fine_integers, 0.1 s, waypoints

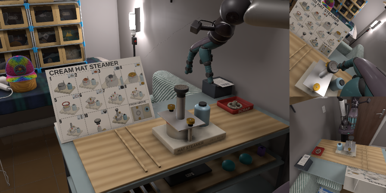R 444 128 305, 0 0 -100, 100 -9 0, 96, tips 15 -12 123, 23 103 125, 6 106 125, -10 41 66, -21 39 60. Base. Camera -161 690 586, 79 -47 -40, -52 -85 -2
44356,12845,30543,23232,21137,39,9600,1517,-1231,12299,2331,10256,12535,625,10643,12549,-962,4060,6577,-2100,3936,5955,0,0,0

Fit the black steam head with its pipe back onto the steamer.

43250,12955,30108,23312,21233,-70,9600,1518,-1294,12246,2344,10513,12455,620,10686,12538,-964,4062,6593,-2075,3938,5956,53,0,0
